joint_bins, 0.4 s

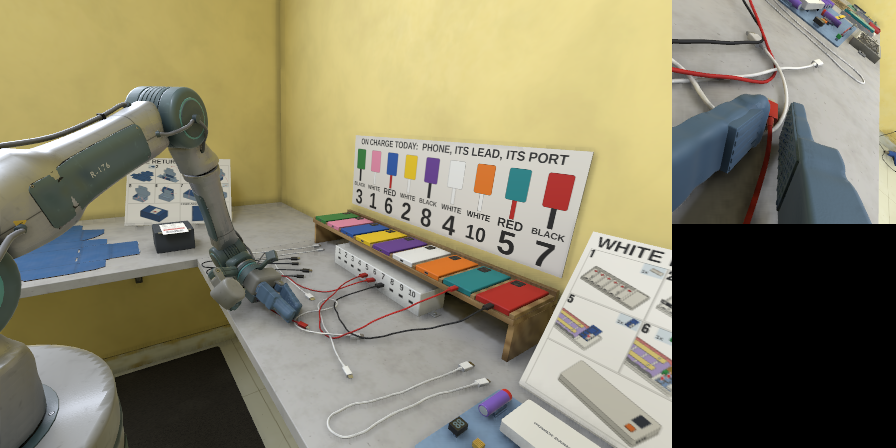R joints -66 61 97 -58 84 -34, 403 320 23, 59 -75 -30, -71 -66 24, 13. Torso joints 143. Base. Camera 357 -332 426, 20 94 -28, 98 -20 4

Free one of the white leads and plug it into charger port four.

129 132 123 129 129 126 0 128 128 128 128
